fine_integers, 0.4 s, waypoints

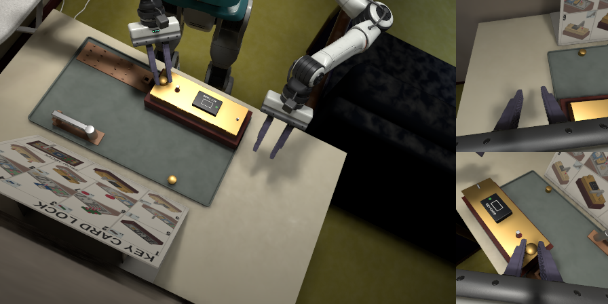R 451 -27 115, 47 28 -84, 50 -86 0, 26. L 591 309 126, 56 -10 -83, -17 -99 0, 41. Base. Camera 944 121 1044, -33 9 -94, -21 96 16
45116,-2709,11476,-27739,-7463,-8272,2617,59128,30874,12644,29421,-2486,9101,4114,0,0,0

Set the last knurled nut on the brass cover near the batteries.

45027,-2742,11180,-27806,-7470,-8219,1625,65812,18227,10486,29591,-2068,9029,4114,-10,-1,0
